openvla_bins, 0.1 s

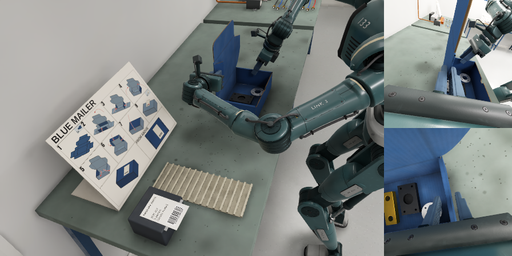R 272 -250 1260, -30 56 77, 41 -65 64, 30. L 93 -203 1095, 45 -43 78, 89 22 -39, 6. Base. Camera 773, -11 -74 -67

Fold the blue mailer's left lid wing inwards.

131 114 120 127 126 128 70 128 128 128 128 128 128 0 128 128 128
